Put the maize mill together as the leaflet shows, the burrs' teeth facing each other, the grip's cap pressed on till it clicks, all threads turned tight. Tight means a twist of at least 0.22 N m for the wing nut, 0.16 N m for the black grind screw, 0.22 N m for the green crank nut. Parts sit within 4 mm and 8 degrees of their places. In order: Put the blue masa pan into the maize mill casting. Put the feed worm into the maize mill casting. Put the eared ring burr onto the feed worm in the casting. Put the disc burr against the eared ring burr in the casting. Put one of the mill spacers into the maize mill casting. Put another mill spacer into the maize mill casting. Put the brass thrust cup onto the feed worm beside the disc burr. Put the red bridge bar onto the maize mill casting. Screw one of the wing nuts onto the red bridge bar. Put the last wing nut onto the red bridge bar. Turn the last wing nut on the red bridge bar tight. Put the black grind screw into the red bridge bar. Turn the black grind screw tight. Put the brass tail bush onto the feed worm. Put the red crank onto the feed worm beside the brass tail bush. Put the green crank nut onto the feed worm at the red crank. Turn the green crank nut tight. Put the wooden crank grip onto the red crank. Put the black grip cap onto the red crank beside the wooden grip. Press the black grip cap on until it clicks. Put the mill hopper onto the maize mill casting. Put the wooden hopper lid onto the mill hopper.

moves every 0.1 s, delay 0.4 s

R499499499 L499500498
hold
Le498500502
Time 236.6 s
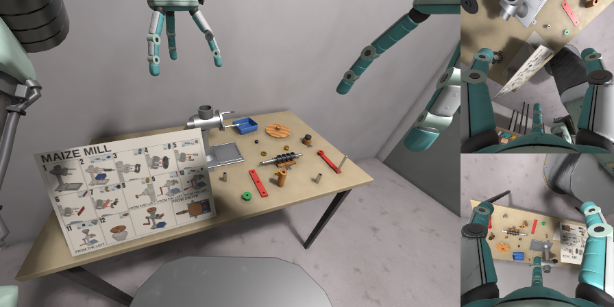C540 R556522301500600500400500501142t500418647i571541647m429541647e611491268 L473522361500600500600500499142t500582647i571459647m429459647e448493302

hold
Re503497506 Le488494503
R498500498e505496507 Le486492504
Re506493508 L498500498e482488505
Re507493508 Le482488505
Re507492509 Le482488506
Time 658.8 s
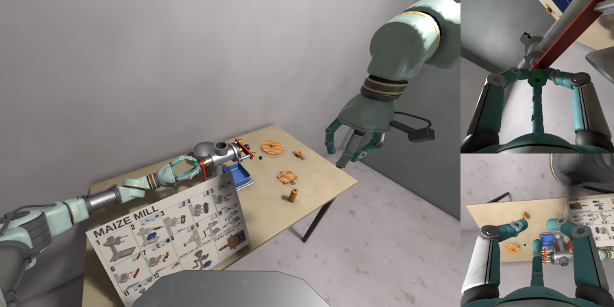C540 R568567328499600500400499508038t500473646i524513647m476514646e617504276 L464624377587500549478589539026t500521646i517487645m482490646e386592291

L500499499558500533500t500484493i483515489m521512488
L500499499558500532500t500482491i480517487m524514485
L499499499555500531500t500480490i478517485m525515483e506512496
L499499499539499522500t500482492i481516488m522513487
L499499499521499512500t500481491i480516487m524514485
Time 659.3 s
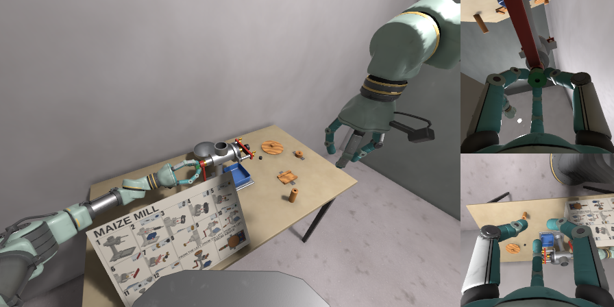C540 R568567328499600500400499508038t500473646i524513647m476514646e617504277 L465624377587500549452513587026t500521646i517487645m482490646e387599288

Lt500480490i479517486m525514484
hold
hold
L499499499498500498500t500485493i484513490m519511489
L499499499496500497500t500495498i494505497m507504497
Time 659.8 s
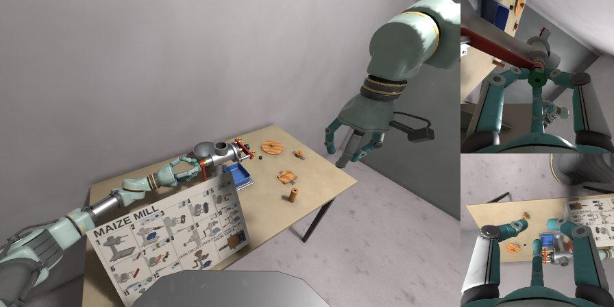C540 R568567328499600500400499508038t500473646i524513647m476514646e617504277 L465624377587500549458447574026t500521646i517488645m482490646e388603285

L499499499492500495500t500501500i501500500m499500500
L499499499487500493500t500502500i502499500m498499500
L500498499473500485500t500503500i502498500m498499500
L500498499459500477500t500504500i503498500m497499500
L500497499448500470500i503498500
L500498499444500468500t500501500m498500499
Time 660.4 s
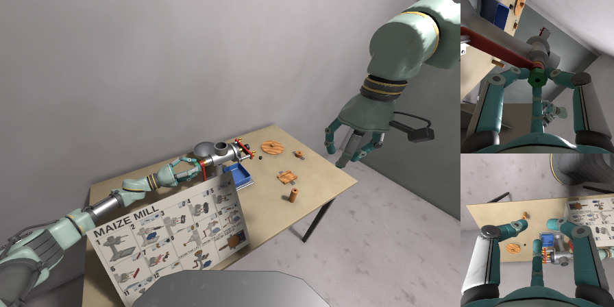C540 R568567328499600500400499508038t500473646i524513647m476514646e617504277 L464624377587500549457450575028t500523646i518488646m482489646e389603285

L500498499442500467500t500501500i503500500m497499500
L501498499442501467500t500501500m498498500
L500499499442501467500i503500501m498498501e499482513
L500498499443500467500t500501501
L499499499442500468500
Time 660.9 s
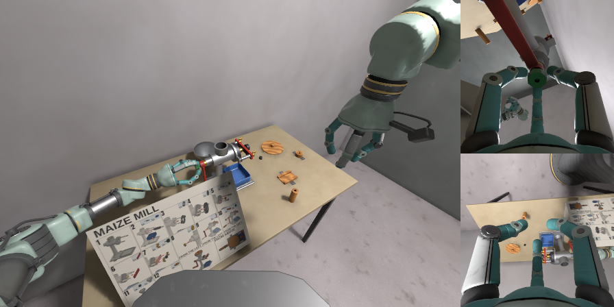C540 R568567328499600500400499508038t500473646i524513647m476514646e617504277 L464624377587500549451514586036t500527646i521485646m478487646e387599287

L500498498442500468500t500501500
L500498498442500468500
L501498498443500467500
L501499499443500467500
L501499499443500467500
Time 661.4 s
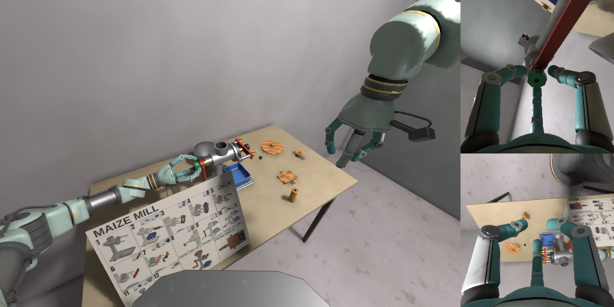C540 R568567328499600500400499508038t500473646i524513647m476514646e617504276 L464624377587500549479590538041t500528647i524485647m475485647e386592291

L500498499442500467500
L500498499442500467500
L500498499442500467500e507483514
L500499499443500468500
L500498499443500468500
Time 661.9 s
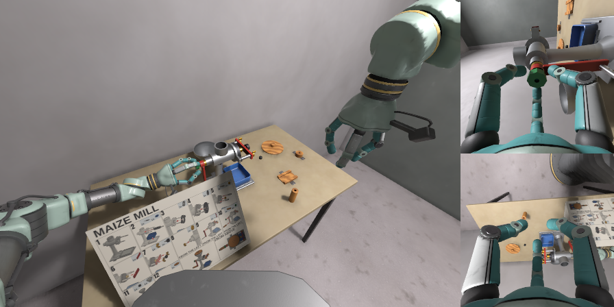C540 R568566328499600500400499508038t500473646i524513647m476514646e617504276 L465624377587500549525587457042t500529646i525485647m475485647e386586294

L500499499443500467500
L501498499442500467500
L500499499442500467500
L500498499442500467500
L500499498446500469500
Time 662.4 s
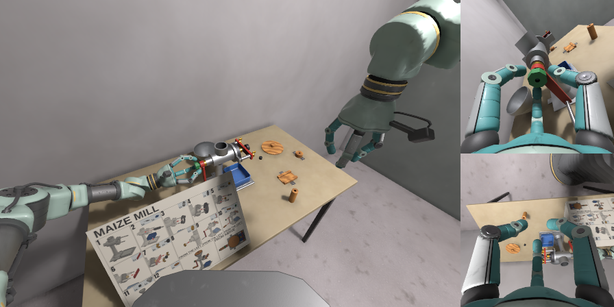C540 R568567328499600500400499508038t500473646i524513647m476514646e617504277 L464624377587500549549508413042t500529646i525485647m475485647e387580299

L500498499462500478500
L500498498480500488500
L500498499493500496500
hold
hold
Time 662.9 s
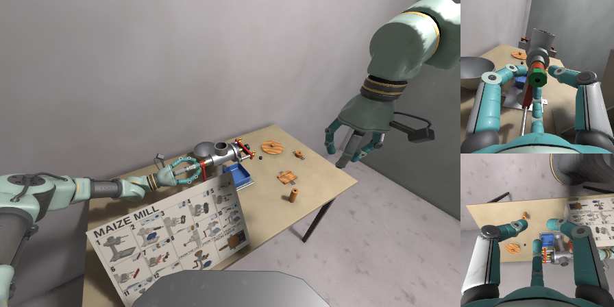C540 R568567328499600500400499508038t500473646i524513647m476514646e617504276 L464624377587500549531422445042t500529646i525485647m475485647e390575303

hold
L500498499503500501500t500492500i496503500m505503500
L500498499505500503500t500490500
L500499499508500504500t500496500i496503500m505503500e504501503
L500499498512500507500t500499500i496503500m505503500
L500499498527500515500t500499500i498501500m501501500
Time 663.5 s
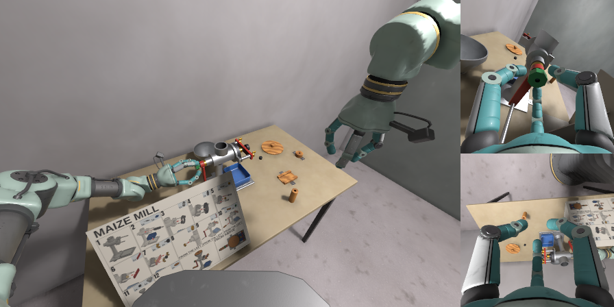C540 R568567328499600500400499508038t500473646i524513647m476514646e617504276 L464624377587500549522411461042t500529646i525485647m475485647e391574304

L501498499543500525500t500491497i491505496m509505496
L500498499554500531500t500484493i483511490m517510490
L500499499559500534500
L499499499560500534500t500487494i486509492m516508491
L499499499561500534500t500486494i485510492m517509491
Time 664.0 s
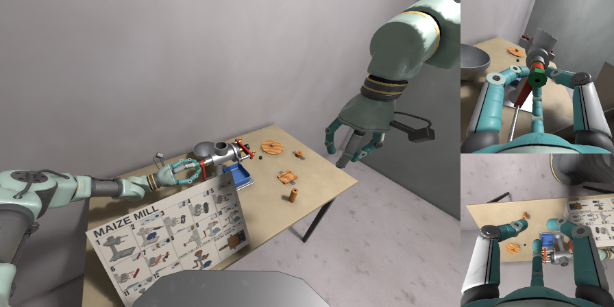C540 R568567328499600500400499508038t500473646i524513647m476514646e617504276 L464624377587500549529420448030t500523647i520488647m480489647e390574303

L499499499561500534500
L499499499561500534500t500484493i482511490m520511489
L499499499561499534500t500482491i480512488m522512487e499514493
L499499499560499534500
L499498499560499534500m521512488
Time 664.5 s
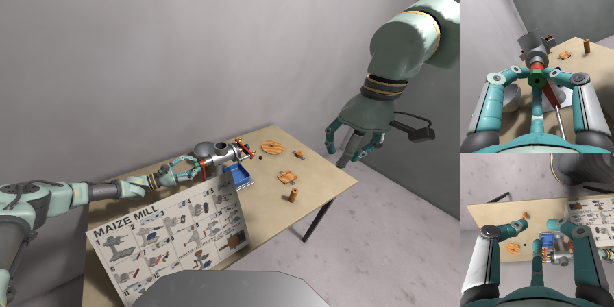C540 R568567328499600500400499508038t500473646i524513647m476514646e617504276 L465624377587500549549503413027t500521646i519489646m481489646e387580299

L499498499560500534500
L499498499561500534500i479513488m522513487
L499498499561500534500
L499498499561500534500
L499498498561500534500
